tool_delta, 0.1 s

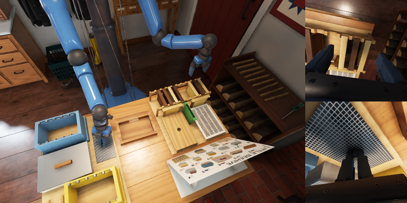R -256 889 295, -7 91 -40, 98 0 -18, 13. L 317 716 716, 0 100 0, 93 0 36, 94. Base. Camera 921, 3 83 55, 100 -4 0

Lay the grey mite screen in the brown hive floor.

R497500494500500500488 L500500500
